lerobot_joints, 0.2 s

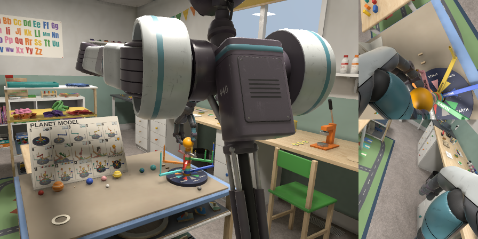R joints 98 54 -62 82 -117 70 -155, 884 -410 351, 1 0 -100, 100 0 1, 119, tips 21 -14 152, 30 130 154, 6 130 155. L joints 117 20 -105 111 79 -88 121, 569 -79 202, -37 -11 -92, -80 -48 37, 42, tips 22 -26 153, 33 -89 154, 8 -89 154. Torso joints 485. Camera -546 316 536, 94 -29 -20, -29 -96 3
{"right_j1.pos": 97.7, "right_j2.pos": 53.6, "right_j3.pos": -62.0, "right_j4.pos": 81.6, "right_j5.pos": -116.5, "right_j6.pos": 70.3, "right_j7.pos": -154.9, "right_grip.pos": 100, "right_thumb_x.pos": 21.3, "right_thumb_y.pos": -13.6, "right_thumb_z.pos": 151.9, "right_index_x.pos": 29.9, "right_index_y.pos": 129.6, "right_index_z.pos": 153.6, "right_middle_x.pos": 5.8, "right_middle_y.pos": 130.3, "right_middle_z.pos": 154.5, "left_j1.pos": 116.6, "left_j2.pos": 19.5, "left_j3.pos": -104.5, "left_j4.pos": 111.0, "left_j5.pos": 78.6, "left_j6.pos": -88.2, "left_j7.pos": 120.7, "left_grip.pos": 36, "left_thumb_x.pos": 21.6, "left_thumb_y.pos": -26.5, "left_thumb_z.pos": 153.2, "left_index_x.pos": 33.5, "left_index_y.pos": -89.2, "left_index_z.pos": 154.4, "left_middle_x.pos": 8.5, "left_middle_y.pos": -89.4, "left_middle_z.pos": 154.1, "t1.pos": 485.1}

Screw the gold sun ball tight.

{"right_j1.pos": 97.8, "right_j2.pos": 53.6, "right_j3.pos": -62.0, "right_j4.pos": 81.6, "right_j5.pos": -116.5, "right_j6.pos": 70.4, "right_j7.pos": -154.9, "right_grip.pos": 100, "right_thumb_x.pos": 21.2, "right_thumb_y.pos": -13.5, "right_thumb_z.pos": 151.9, "right_index_x.pos": 30.0, "right_index_y.pos": 129.5, "right_index_z.pos": 153.6, "right_middle_x.pos": 5.7, "right_middle_y.pos": 130.2, "right_middle_z.pos": 154.5, "left_j1.pos": 117.6, "left_j2.pos": 20.7, "left_j3.pos": -105.7, "left_j4.pos": 112.1, "left_j5.pos": 74.7, "left_j6.pos": -80.2, "left_j7.pos": 93.3, "left_grip.pos": 23, "left_thumb_x.pos": 22.4, "left_thumb_y.pos": -42.9, "left_thumb_z.pos": 150.2, "left_index_x.pos": 32.6, "left_index_y.pos": -80.2, "left_index_z.pos": 152.7, "left_middle_x.pos": 8.2, "left_middle_y.pos": -80.6, "left_middle_z.pos": 151.5, "t1.pos": 484.6}
